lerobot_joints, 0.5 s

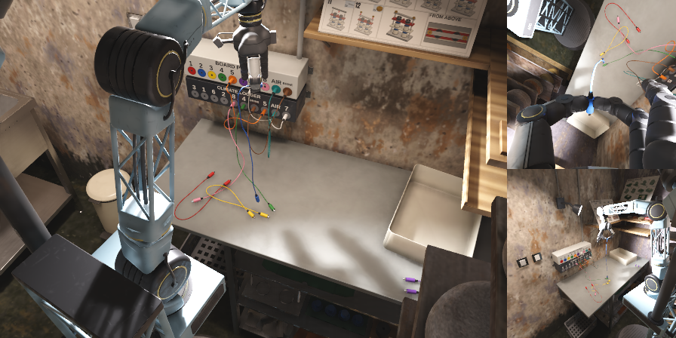R joints 8 7 18 92 -9 89 -23, 588 33 562, -12 -15 -98, 82 54 -18, 5, tips 0 -17 156, 30 95 176, 0 11 160, -30 94 177. Torso joints 595. Base. Camera -249 -486 1239, 59 37 -72, 52 -85 -2
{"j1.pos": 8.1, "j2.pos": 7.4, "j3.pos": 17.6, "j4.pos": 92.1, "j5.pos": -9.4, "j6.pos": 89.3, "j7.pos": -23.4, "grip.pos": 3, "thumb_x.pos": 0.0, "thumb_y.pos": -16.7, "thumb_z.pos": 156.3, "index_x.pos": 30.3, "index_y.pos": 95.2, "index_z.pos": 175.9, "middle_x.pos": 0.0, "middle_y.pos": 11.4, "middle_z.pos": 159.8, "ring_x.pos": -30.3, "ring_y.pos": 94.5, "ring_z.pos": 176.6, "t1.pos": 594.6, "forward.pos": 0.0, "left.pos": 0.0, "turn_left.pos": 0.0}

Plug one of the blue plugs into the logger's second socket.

{"j1.pos": 8.1, "j2.pos": 7.4, "j3.pos": 17.6, "j4.pos": 92.0, "j5.pos": -9.4, "j6.pos": 89.3, "j7.pos": -23.4, "grip.pos": 0, "thumb_x.pos": 0.0, "thumb_y.pos": 0.8, "thumb_z.pos": 145.9, "index_x.pos": 30.3, "index_y.pos": 95.0, "index_z.pos": 176.0, "middle_x.pos": 0.0, "middle_y.pos": -16.9, "middle_z.pos": 139.1, "ring_x.pos": -30.3, "ring_y.pos": 94.2, "ring_z.pos": 176.7, "t1.pos": 594.6, "forward.pos": 0.1, "left.pos": 0.0, "turn_left.pos": 0.0}
